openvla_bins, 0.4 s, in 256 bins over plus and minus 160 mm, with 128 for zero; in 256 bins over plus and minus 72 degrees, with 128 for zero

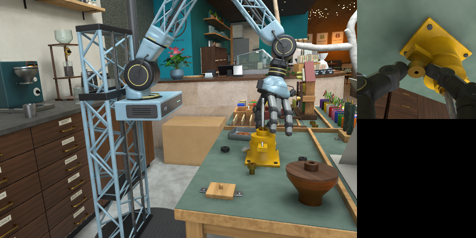R 310 20 965, -22 97 8, 29 14 -95, 24, tips 0 -25 175, 30 100 174, 0 22 178, -30 95 176. Camera 349, -6 -98 -21

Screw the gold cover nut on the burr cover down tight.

128 127 129 124 70 116 48 128 125 128 128 128 128 128 131 128 128 128 128
